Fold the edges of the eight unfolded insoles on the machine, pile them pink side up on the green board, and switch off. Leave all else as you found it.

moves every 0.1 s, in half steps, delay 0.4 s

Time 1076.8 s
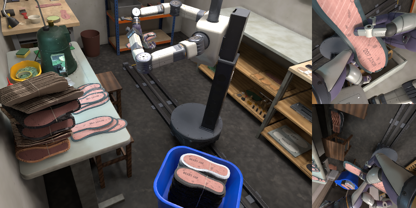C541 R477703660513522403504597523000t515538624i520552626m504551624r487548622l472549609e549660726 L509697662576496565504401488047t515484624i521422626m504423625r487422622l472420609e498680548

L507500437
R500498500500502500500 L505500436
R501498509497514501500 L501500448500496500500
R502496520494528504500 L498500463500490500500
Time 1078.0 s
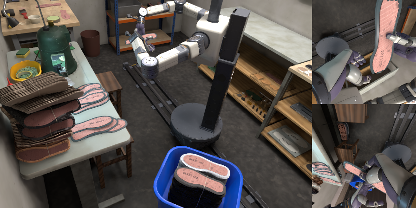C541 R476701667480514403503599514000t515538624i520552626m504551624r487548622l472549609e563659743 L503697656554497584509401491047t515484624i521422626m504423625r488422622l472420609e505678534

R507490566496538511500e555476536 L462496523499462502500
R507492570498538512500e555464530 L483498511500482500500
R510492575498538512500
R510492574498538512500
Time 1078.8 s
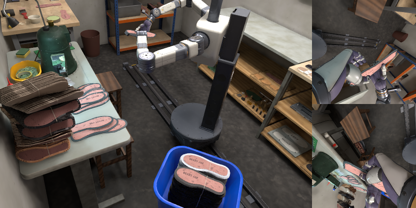C541 R476698691434502425493599509000t515537624i522552626m504551624r487548622l472549609e582650756 L487697669508498600514401497047t515484624i521422626m504423625r488422622l472420609e501674540

hold
hold
hold
L503498499
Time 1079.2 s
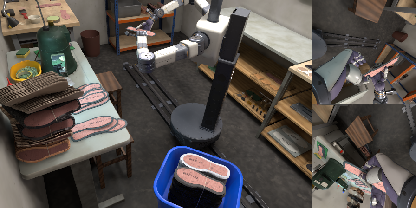C541 R477697698426499433490599509000t515537624i522552626m504551624r487548622l472549609e586645758 L487697669508498600514401497047t515484624i521422626m504423625r488422622l472420609e501674540

hold
hold
hold
hold
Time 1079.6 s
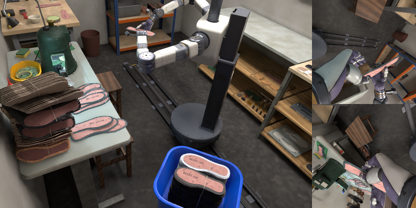C541 R477697698426500433491599510000t515537624i522552626m504551624r487548622l472549609e586645758 L487697669508498600514401497047t515484624i521422626m504423625r488422622l472420609e501674540

hold
hold
hold
hold
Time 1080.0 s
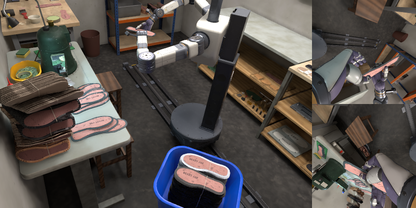C541 R476697698426500433491599510000t515537624i522552626m504551624r487548622l472549609e586645757 L487696668508498600514401497047t515484624i521422626m504423625r488422622l472420609e501674539

hold
hold
hold
hold
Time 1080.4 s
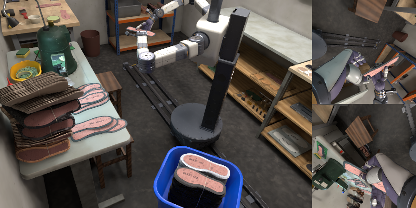C541 R476697698426500433491599510000t515537624i522552626m504551624r487548622l472549609e586645757 L487696668508498600514401497047t515484624i521422626m504423625r488422622l472420609e501674539

hold
hold
L502498524497500503500t500495500i500505499m500504500r500505500l500505500
L504498548494500506500m500505500e471488551
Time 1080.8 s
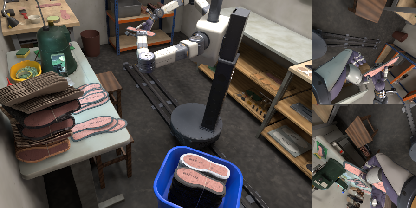C541 R476697698426500432491599510000t515537624i522552626m504551624r487548622l472549609e586645757 L487696668508498600514401497047t515484624i521422626m504423625r488422622l472420609e501674539

R499500502 L506498561494500506500t500495500i500505500r500505500l500505500
L503498552t500496500i500504500m500505500r500506500l500505500
L502500543497500501500t500497500i500504500m500505500r500506500l500505500
L503500535t500497500i500504500m500505500r500506500l500505500
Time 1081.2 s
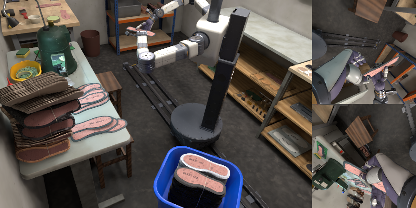C541 R477697697426500433491599510000t515537624i522552626m504551624r487548622l472549609e586645757 L487696669508499600514401498045t515483624i521424625m504423625r488423622l472421609e501674541

L503500522t500496500i500504500m500505500r500506500l500505500
Li500504500m500505500r500506500l500505500
Lt500496500i500504500m500505500r500506500l500505500
Lt500496500i500504500m500505500r500506500l500506500
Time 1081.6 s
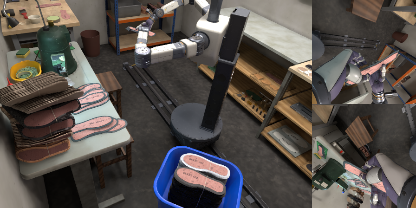C541 R476697698426500433491599510000t515537624i522552626m504551624r487548622l472549609e586645758 L488696680508502600517401501033t515477624i521430625m504430625r488431622l472428609e495673552

Lt500496500i500504500m500505500r500506500l500506500
Lt500496500i500504500m500505500r500506500l501506500
Lt500496500i500504500m500505500r500506500l501506500
Lt500496500i500504500m500505500r500505500l500506500
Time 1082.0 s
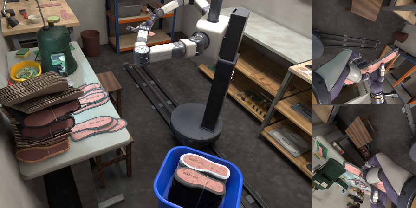C541 R476697698426500432491599510000t515537624i522552626m504551624r487548622l472549609e586645758 L488696683508503600517402501023t515473624i521435625m504436625r488438622l472434609e494673555

Lt500495500i500504500m500505500l500505500
Lt500495500i500505500m500505500
Lt500495500i500505500
Lt499495500i500505500
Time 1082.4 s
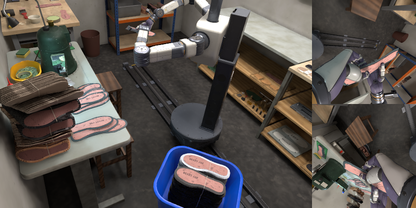C541 R476697698426500433491599510000t515537624i522552626m504551624r487548622l472549609e586645758 L488696683508503600517402501013t515469624i521440625m504443625r488446622l473442609e494673554

Lt500497499i500501499r500503500l500503500
Lt501491497i500503498m500503498
Lt501486494i499506497m500505497
Lt501484494i499508497r500503498
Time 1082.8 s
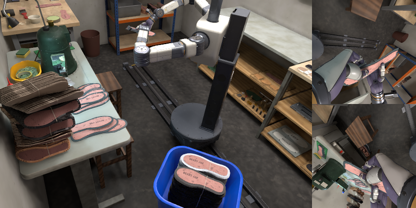C541 R476697698426500433491599510000t515537624i522552626m504551624r487548622l472549609e586645758 L488696683508503600517402501002t515463625i521446626m504448626r488449622l473447609e494673554

Li499509497m500505498r500504498l500501500
hold
Li500508497r501503499
hold
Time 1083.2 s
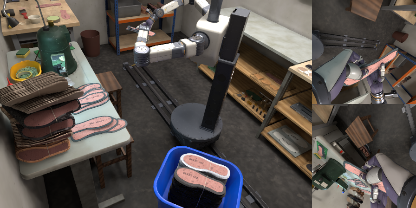C541 R476697698426500432491599510000t515537624i522552626m504551624r487548622l472549609e586645758 L488696683508503600517402501000t516461624i521446625m504448625r487451622l472450609e494673554

hold
hold
hold
hold
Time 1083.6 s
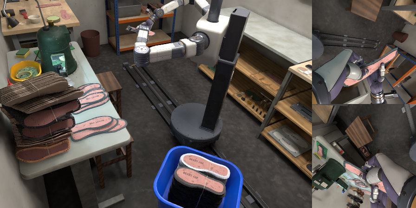C541 R476697698426500433491599510000t515537624i522552626m504551624r487548622l472549609e586645758 L488696683508503600517402501000t516461624i520446625m504449625r487452622l472451609e494673554

Ri498488495m501498498r501496498
hold
hold
Ri500490496m500498499
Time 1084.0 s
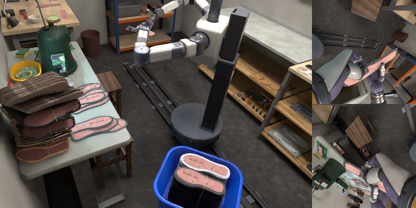C541 R476697698426500433491599510000t515537624i522552626m504551624r487548622l472549609e586645758 L488696683508503600517402501000t516461624i521446625m504449625r487452622l472451609e494673554

Rt500513496
Rt500506498i500495498m500499500r500498499
Rt500499500i499500500m500501500r500501500
Rt500498500i499502500m500503500r500503500l500503500
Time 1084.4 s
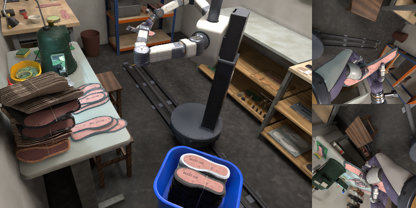C541 R476697698426500433491599510000t515537624i520552626m505551623r488548622l472549609e586645758 L488696683508503600517402501000t516461624i521446625m504449625r487452622l472451609e494673554

Rt500496500i499505501m500505500r500504500l499505500
Rt500489500i500516500m500512501r500519501l500513500
Rt500479499i500527499m500520501r499527501l500526500
Rt500484500i500519499m500516501r500522500l500522501
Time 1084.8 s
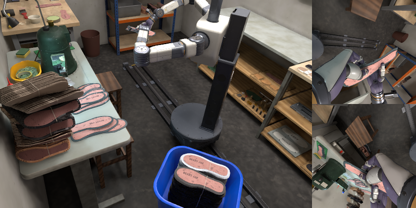C541 R476697698426500433491599510001t515536625i521552626m505551624r487548622l472549609e586645757 L488696683508503600517402501000t516461624i521446625m504449625r488452622l472451609e494673554

Rt500491500i500510499m500513501l500513500
Rt500498500m500507501r501504499l501507499
Rl501504499
hold
